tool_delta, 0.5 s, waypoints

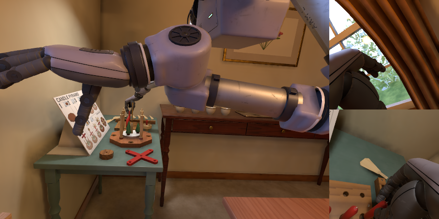R -238 305 1302, -3 100 2, -90 -4 44, 6, tips 15 34 124, 21 56 126, 5 55 125, -11 40 60, -27 37 55. L -175 64 261, -61 79 -1, 76 58 29, 96, tips 15 12 123, 26 -105 124, 5 -106 125, -16 -106 122, -40 -102 103. Base. Camera 406, 2 20 98, 100 -7 0

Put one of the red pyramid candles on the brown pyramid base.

R559464410500501497494t502515495i499491497m500494497r500501496l500501497 L500500500500500500500 B500500500
